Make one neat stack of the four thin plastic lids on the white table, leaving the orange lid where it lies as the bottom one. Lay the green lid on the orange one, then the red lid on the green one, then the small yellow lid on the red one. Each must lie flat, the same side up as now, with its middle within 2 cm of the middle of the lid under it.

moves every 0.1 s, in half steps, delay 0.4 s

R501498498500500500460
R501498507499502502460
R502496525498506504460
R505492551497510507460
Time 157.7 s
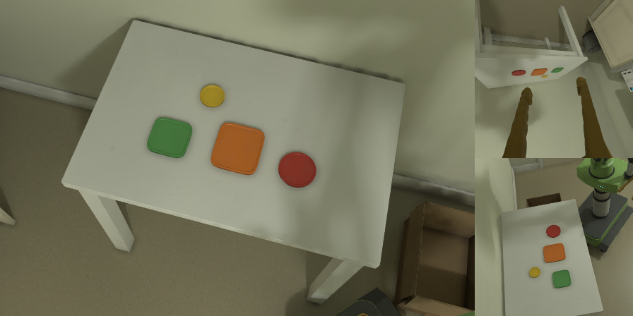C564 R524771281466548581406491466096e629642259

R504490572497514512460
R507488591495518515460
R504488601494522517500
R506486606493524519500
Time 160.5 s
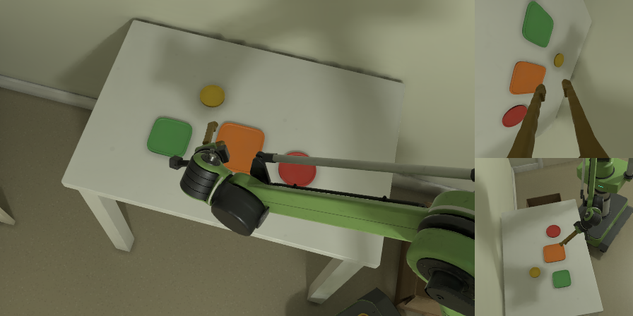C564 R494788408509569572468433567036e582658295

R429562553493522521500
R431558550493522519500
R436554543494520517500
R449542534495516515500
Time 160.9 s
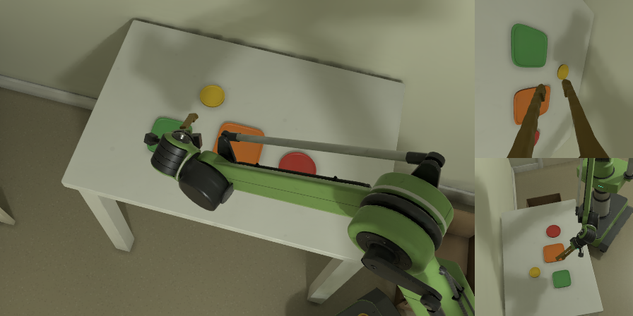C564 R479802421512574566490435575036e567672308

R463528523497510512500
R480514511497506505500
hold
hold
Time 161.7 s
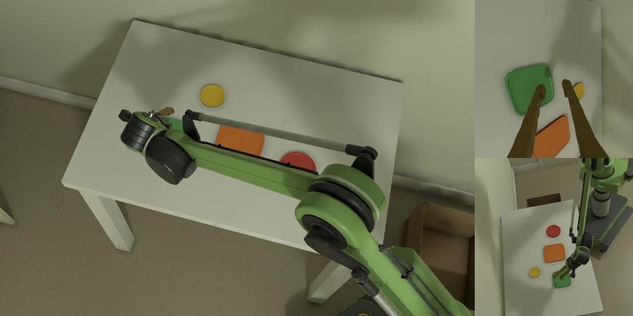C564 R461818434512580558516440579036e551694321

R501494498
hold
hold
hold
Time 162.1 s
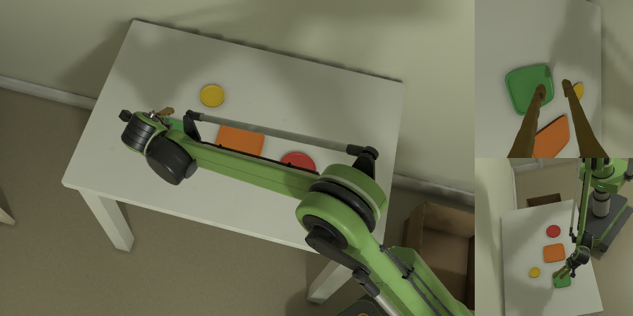C564 R461818434512580559516440579036e552694321

R503506493
R508518488
R508528486
R508534488
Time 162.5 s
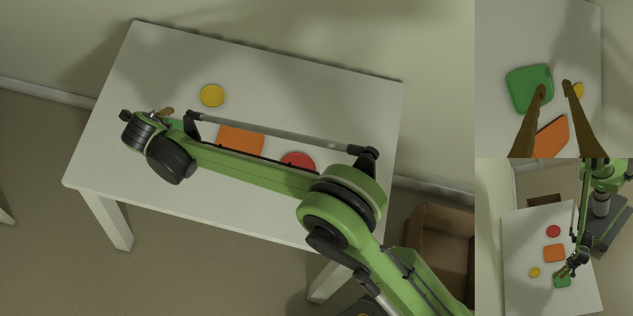C564 R461817434512580559516440579036e552694321

R503530493
R501522494
R498510481
R493502464
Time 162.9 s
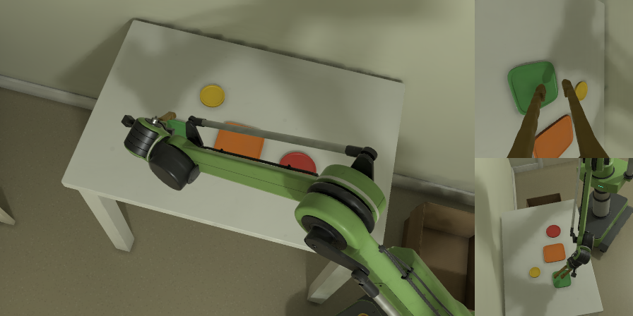C564 R462822432512580559516440578036e551694321

R485502442
R480502423499500502500
R476502408
R475502401498500499500
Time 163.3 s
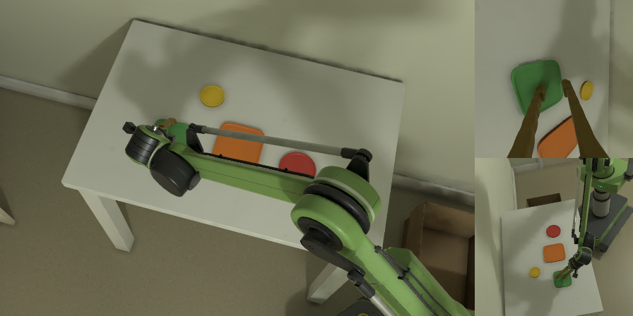C564 R462826430512580559516440578036e550696321

R474502398498500499500
R474502398
R476502408497500501500
R478502417
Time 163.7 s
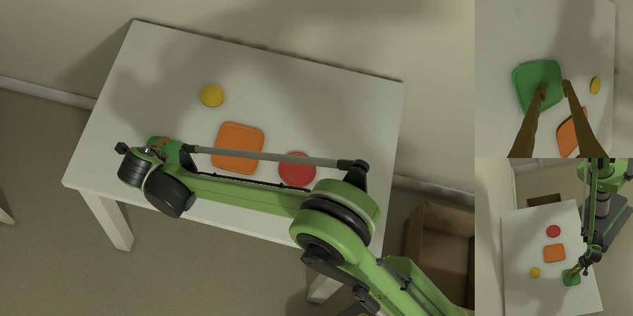C564 R458826413511580559516440579035e548693314

R485502438
R489502457
R496502480
hold
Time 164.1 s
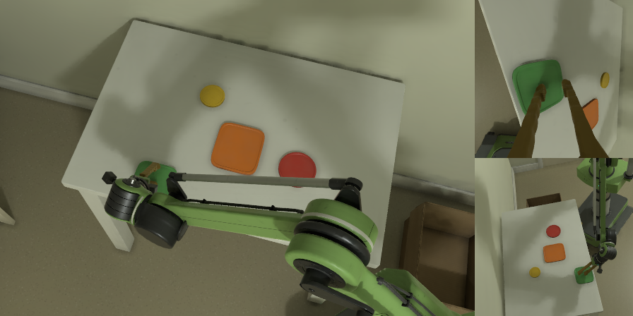C564 R453826393511581558516441579035e545689305

R499502497
hold
R500500500
R500492500500502500500
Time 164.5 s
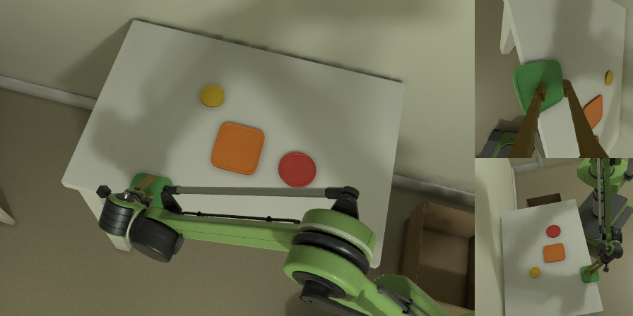C564 R451826385511581558516441579036e544689301

R499482497
R497474483507502499500
R494476466514504498500
R487484448518504495500
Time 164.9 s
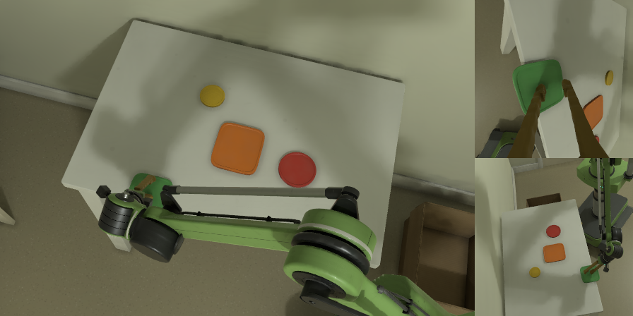C564 R451826385511581557516442580036e544688300

R484492440520504496500
R485504438520504496500
R487516446518504495500
R491528463516504494500
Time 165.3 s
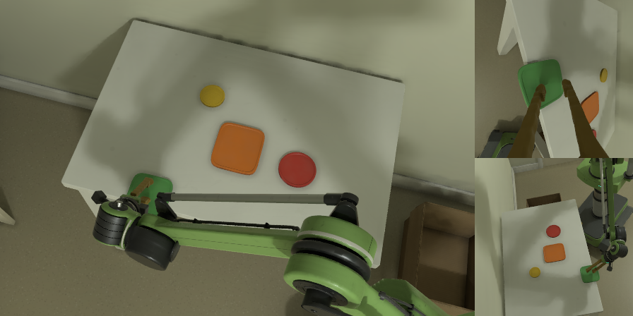C564 R449822380513577562517437575036e544687297

R496536480515502496500
R501538498512502497500
R505532513512502497500
R506522520512500497500
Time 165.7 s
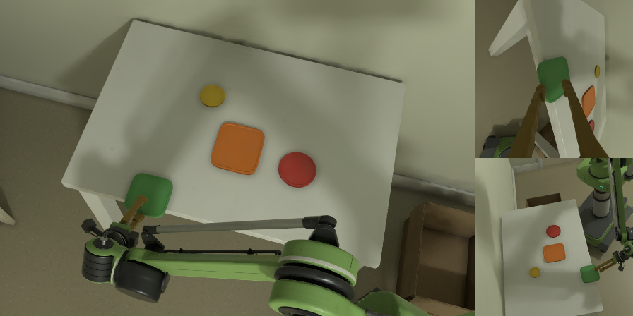C564 R446824369518568571517427566036e538691290

R506512520510500498500
R505504513
hold
hold
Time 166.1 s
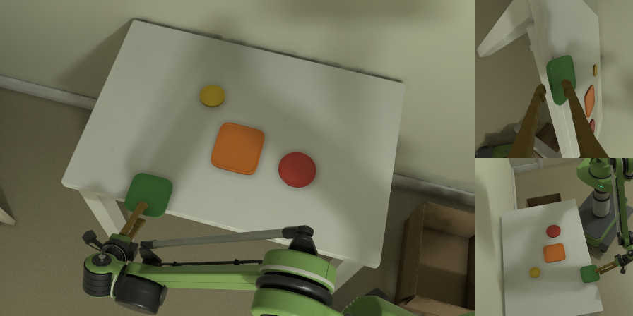C564 R446832369520560577515420558036e532700289

R501498498500500500464
hold
hold
hold
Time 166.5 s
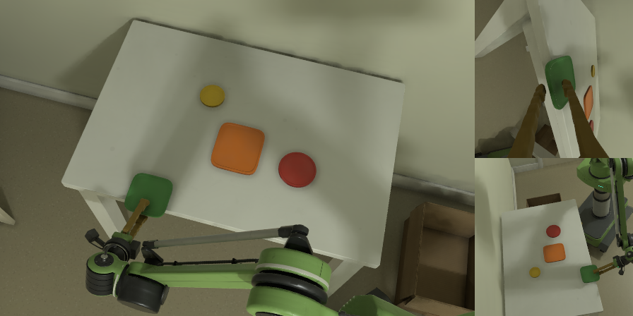C564 R447833372520558579515418556036e530703290

hold
hold
hold
hold
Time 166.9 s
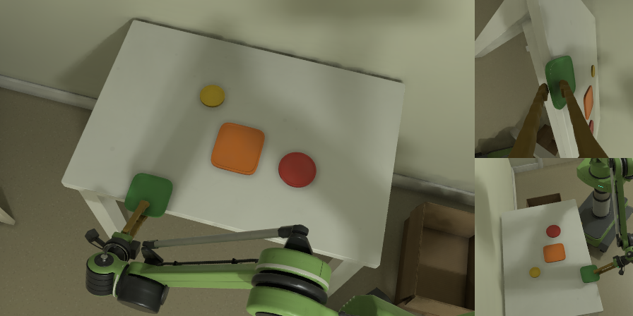C564 R447833372520558579515418556021e530703290

hold
hold
R500484500
R501462503
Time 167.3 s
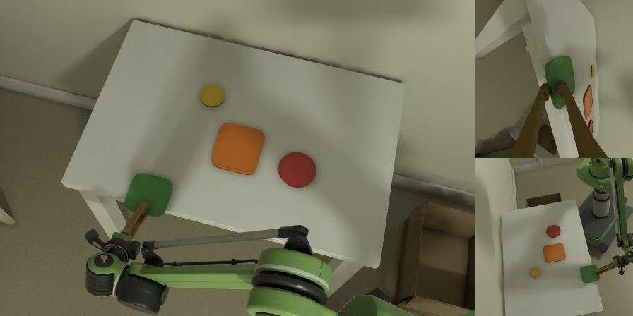C564 R447833372521557580515418555017e530703290

R505438513
R509422528
R513410543
R519408550
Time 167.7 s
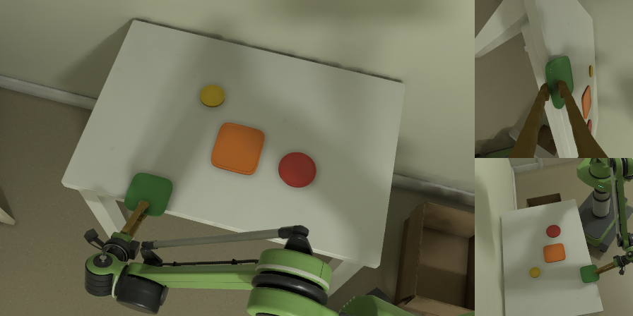C564 R447830372521556580514417554015e530702290

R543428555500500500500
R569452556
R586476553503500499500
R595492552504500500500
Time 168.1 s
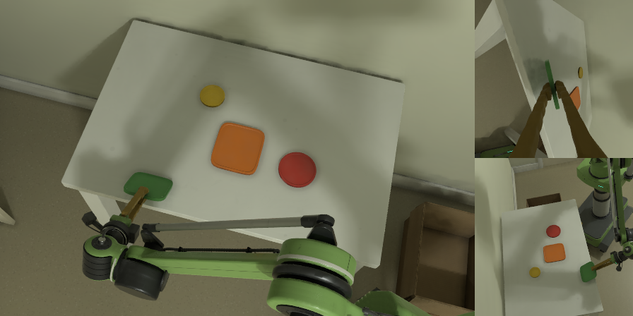C564 R449814379521557579515418555004e538692291

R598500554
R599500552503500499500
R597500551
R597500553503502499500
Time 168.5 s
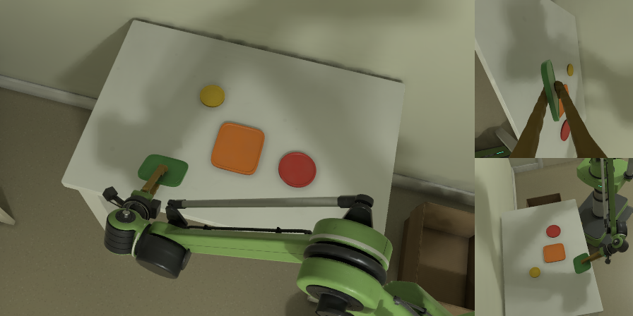C564 R464806391520557580514418555002e548682295

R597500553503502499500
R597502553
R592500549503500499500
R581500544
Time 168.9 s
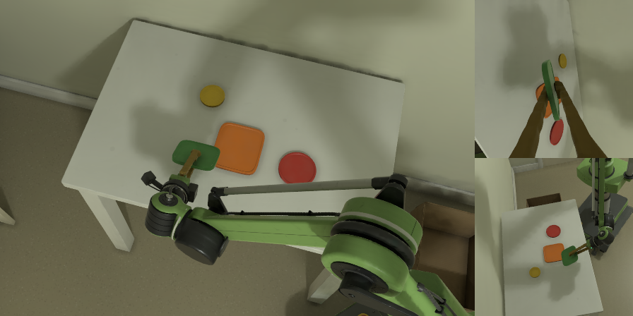C564 R484806402520555581514417554002e557676300

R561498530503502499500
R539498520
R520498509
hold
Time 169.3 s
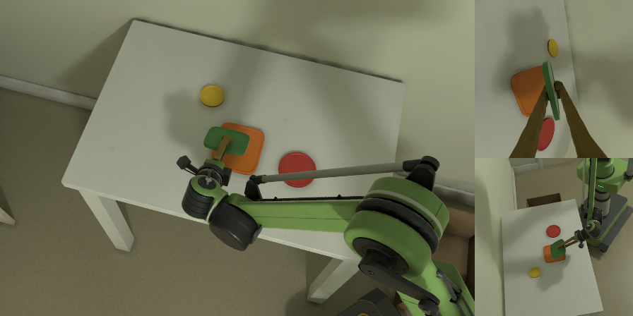C564 R504807414520554582514416552002e565672306

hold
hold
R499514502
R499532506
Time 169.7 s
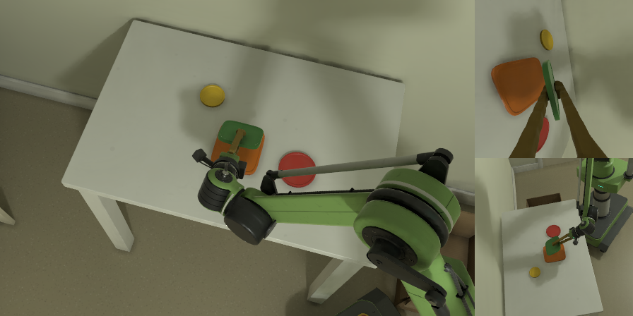C564 R512807418521553582514415552002e569671309

R499548511
R502550510
R501542507
R500528504500500500524
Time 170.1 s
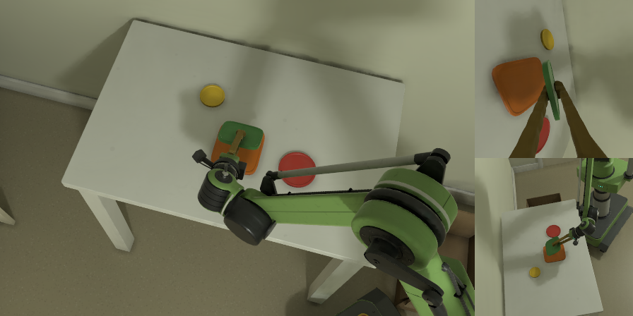C564 R512809418521553582514415551002e568672309

R502512501
hold
hold
R501498498
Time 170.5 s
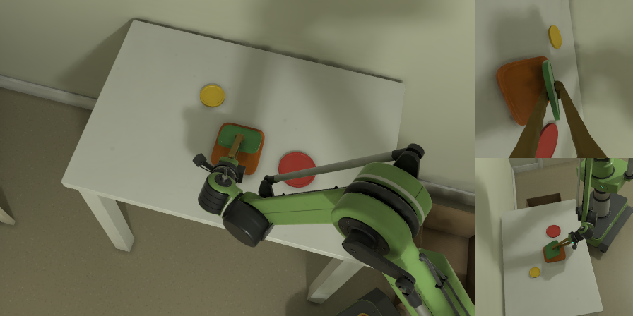C564 R512819420521553582514415551002e563679315

hold
hold
R501492503
R502488505
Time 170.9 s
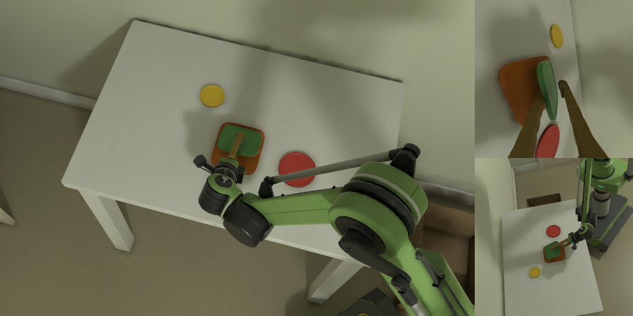C564 R512820420521553582514415551026e562680316

R502486505
R502486505
R503484508
R504480511
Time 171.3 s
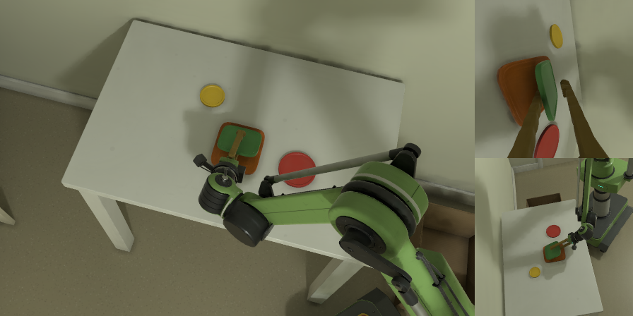C564 R512820421521553582514415551030e562680316

R504480511
R503480512
R503480512
R506480511
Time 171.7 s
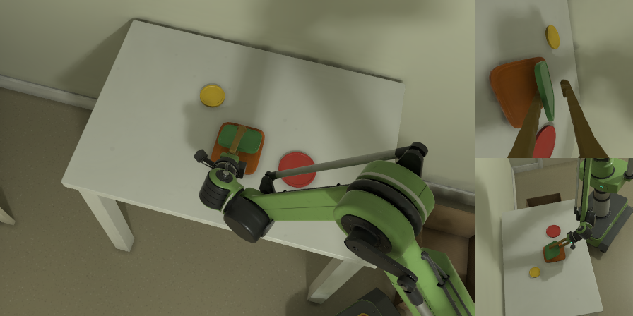C564 R512817423521553582514415551030e564678315

R506478507
R503478503
R499476497
R499478493
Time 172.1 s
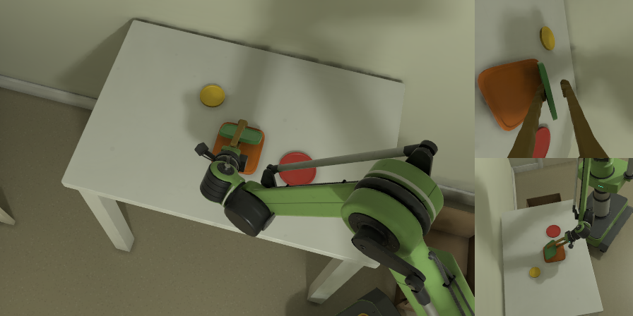C564 R513813426521553582514415551030e566676315

R499480493
R499484493
R499488493
R499490493
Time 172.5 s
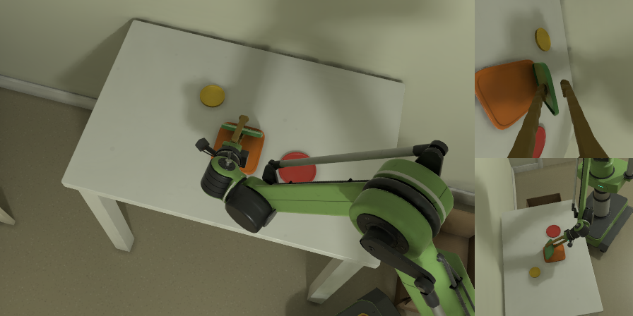C564 R513809426521553582514415551030e569674314

R500492496
hold
hold
hold
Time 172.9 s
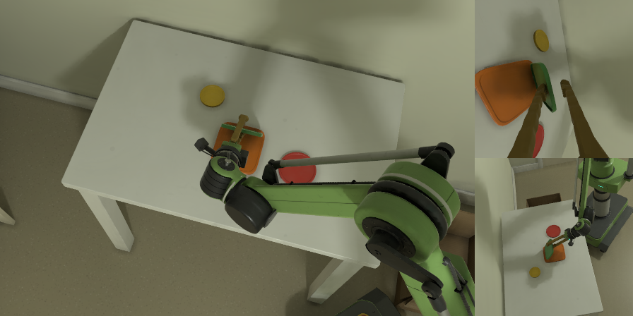C564 R513806425521553582514415551030e570672312

hold
R501502494
R499506488500500500505
R497506483497500501500
R496508480496500500512
R496510480493500501500
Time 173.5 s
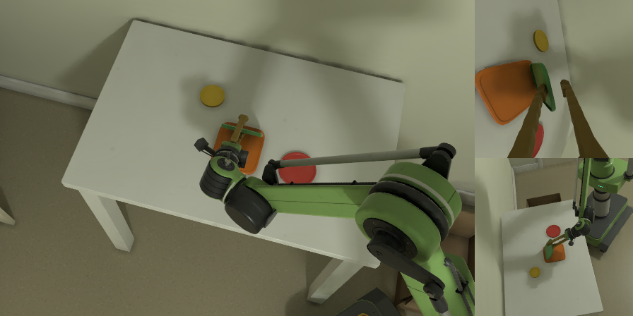C564 R513806425521553582514415551030e570671312

R494516480492500503511
R496520480489500504500
R497528479488500503500
R497532479483500503500
